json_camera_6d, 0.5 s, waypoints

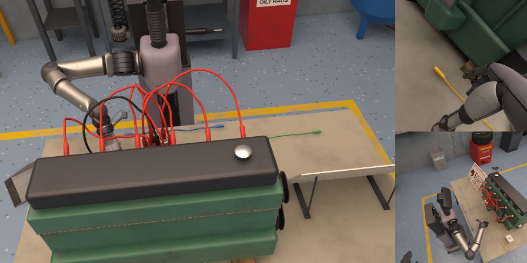R -285 107 1344, 24 72 66, 27 60 -75, 61, tips 12 -10 103, 12 89 104, 5 37 63, -8 34 56. Base. Camera 1102, -4 -69 -72
{"arm": {"position": [-0.285, 0.107, 1.344], "rotation": [0.932, -0.358, 0.052, 0.272, 0.600, -0.752], "gripper": 0.061, "thumb": [0.012, -0.010, 0.103], "index": [0.012, 0.089, 0.104], "middle": [0.005, 0.037, 0.063], "ring": [-0.008, 0.034, 0.056]}, "base": [0.000, 0.000, 0.000]}

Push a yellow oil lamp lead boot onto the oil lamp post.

{"arm": {"position": [-0.252, 0.178, 1.329], "rotation": [0.906, -0.363, -0.217, 0.121, 0.713, -0.691], "gripper": 0.031, "thumb": [0.013, 0.010, 0.090], "index": [0.013, 0.065, 0.091], "middle": [0.005, 0.037, 0.063], "ring": [-0.008, 0.034, 0.056]}, "base": [0.000, 0.000, 0.000]}
